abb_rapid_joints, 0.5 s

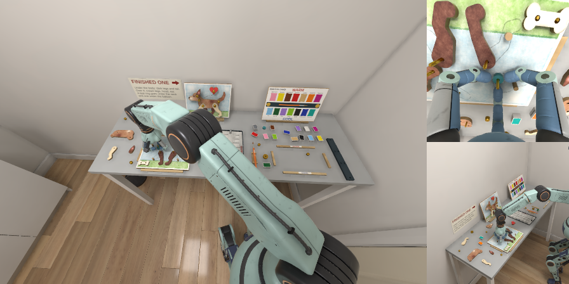R joints -35 57 52 -6 63 -12, 523 391 20, 0 0 -100, 64 77 0, 26, tips 0 -21 133, 18 10 133, -18 11 133. Torso joints 228. Base. Camera 46 195 665, 57 -12 -81, -21 -98 0
MoveAbsJ [-35.4,57.1,51.8,-6.4,63.2,-12.5], vmax, fine, tool0;
g_MoveTo 25.7;
Set_thumb [0.0,-20.9,132.6];
Set_index [18.2,10.1,132.9];
Set_middle [-17.9,10.6,132.9];
Set_torso [227.9];
Set_base [0.0,0.0,0.0];

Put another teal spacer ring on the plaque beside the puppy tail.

MoveAbsJ [-33.6,49.1,57.0,-6.0,65.6,-14.9], vmax, fine, tool0;
g_MoveTo 73.0;
Set_thumb [0.0,-43.6,146.0];
Set_index [38.8,22.4,146.9];
Set_middle [-39.5,22.2,146.8];
